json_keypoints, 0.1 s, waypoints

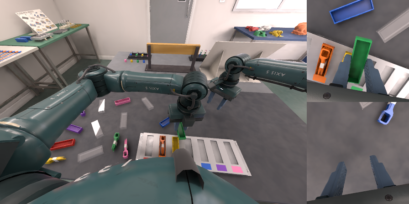R 536 -192 71, -1 0 -100, 65 76 -1, 44. L 360 -35 80, 1 0 -100, 28 -96 0, 25. Base. Head 13 46. Camera 108 18 466, 68 16 -72, 22 -97 0
{"right": {"points": [537.4, -192.0, 191.0, 515.3, -215.9, 71.2, 556.8, -167.6, 70.9]}, "left": {"points": [358.0, -35.1, 199.9, 366.2, -56.6, 80.0, 353.3, -13.2, 79.9]}, "base": [0.0, 0.0, 0.000], "head": [0.226, 0.801]}

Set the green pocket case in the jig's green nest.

{"right": {"points": [536.5, -191.2, 191.4, 514.9, -215.2, 71.5, 556.4, -166.9, 71.3]}, "left": {"points": [326.3, -70.9, 194.9, 331.1, -90.4, 75.0, 324.9, -51.4, 74.9]}, "base": [0.3, 0.1, 0.000], "head": [0.230, 0.798]}
